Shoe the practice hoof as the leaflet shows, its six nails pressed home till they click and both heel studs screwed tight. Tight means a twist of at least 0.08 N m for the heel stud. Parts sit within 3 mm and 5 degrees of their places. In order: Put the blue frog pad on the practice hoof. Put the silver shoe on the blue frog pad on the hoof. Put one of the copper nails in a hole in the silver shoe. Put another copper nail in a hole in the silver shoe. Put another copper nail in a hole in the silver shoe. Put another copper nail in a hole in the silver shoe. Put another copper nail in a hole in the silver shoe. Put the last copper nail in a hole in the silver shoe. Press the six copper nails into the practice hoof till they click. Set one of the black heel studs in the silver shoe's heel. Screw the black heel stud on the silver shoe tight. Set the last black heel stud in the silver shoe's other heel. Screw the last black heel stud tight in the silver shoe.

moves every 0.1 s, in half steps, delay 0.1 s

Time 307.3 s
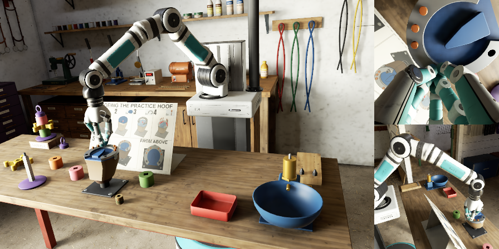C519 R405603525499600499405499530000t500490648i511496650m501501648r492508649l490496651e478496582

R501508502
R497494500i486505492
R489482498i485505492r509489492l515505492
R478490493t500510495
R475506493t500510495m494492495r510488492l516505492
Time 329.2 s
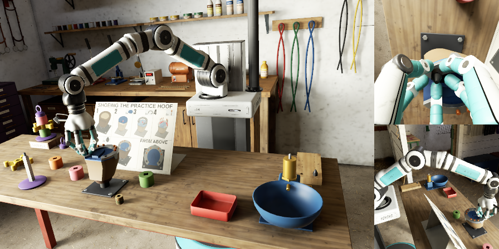C519 R394604508500600500592500539024t500480646i519494647m512516646r488516647l481494647e469511571

R501498502500498500500
Rt500502500i497501500m499499500r502497500l503500500
Rt500505500i495502500m497497500r504495500l505501500
Ri494502499l505501500
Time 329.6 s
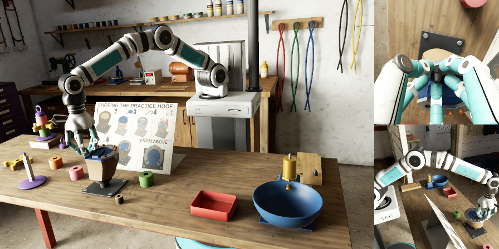C519 R394604508500600500589500546024t500480646i519494647m512516646r488516647l481494647e469512571

Rt500505500i494502499m497496500r504495499l505502500
Rt500505500i495502500m497496500r501499499l501500500
Rt500500499i499500500m497496500
Rt500502499i498501499m499499499r502497498l504501498
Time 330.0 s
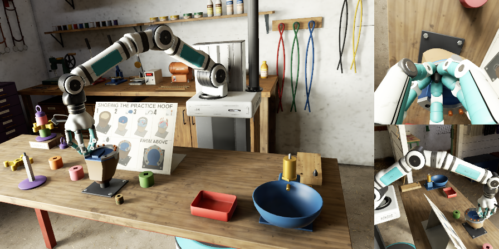C519 R394603508500600500589500545014t500485647i514496647m509512647r491513648l485495648e469511571

Rt500505497i493502496m497495497r505492496l509503496
Rt500509496i489504494m495492494r508489494l513504493
Ri489504493m494492494l513504493
R501498502500512500500
R501498502500552500500t500508496
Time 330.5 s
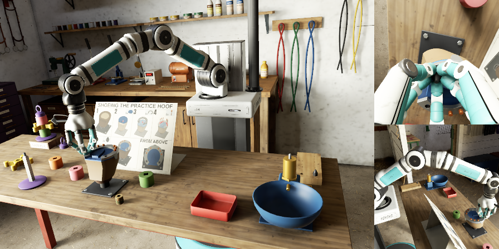C519 R394604508500600500590500544012t500486647i513496647m508511646r492512647l486495647e469512571

R501498502500588500500i489503494r506489493
R501498502500604500500m493491494r506488493l513504493
R501498502500606500500t500509495i488504493r507487492
R501498502500606500500
